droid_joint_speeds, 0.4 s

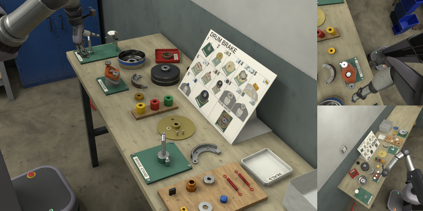R joints 145 41 41 130 110 67 57, 404 -129 215, 67 3 -74, -72 -24 -66, 81, tips 13 -11 103, 20 88 105, 5 90 105, -9 34 55. Torso joints 835. Base. Camera -152 -1407 898, 47 66 -59, 82 -58 0

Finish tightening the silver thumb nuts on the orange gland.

done
